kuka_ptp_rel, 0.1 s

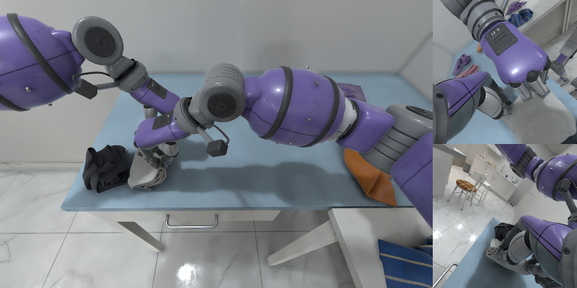R joints 97 23 -76 111 78 -54 -8, 394 128 920, 0 19 -98, 0 98 19, 2, tips 15 34 125, 21 50 126, 8 51 126, -12 48 122. L joints 110 49 -81 102 101 -72 -39, 479 127 921, 0 18 -98, 0 98 18, 1, tips 16 -35 125, 22 -51 126, 1 -51 125, -13 -47 122. Torso joints 390. Base. Head 0 52. Camera 175 0 1262, 62 0 -78, 0 -100 0

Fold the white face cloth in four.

R: PTP_REL {A1 -1.71, A2 1.75, A3 0.30, A4 0.38, A5 0.88, A6 1.65, A7 -2.27}
R: GRIP(0.0)
L: PTP_REL {A1 0.12, A2 -1.84, A3 -0.84, A4 -0.26, A5 -1.81, A6 -0.32, A7 1.83}
L: GRIP(0.0)
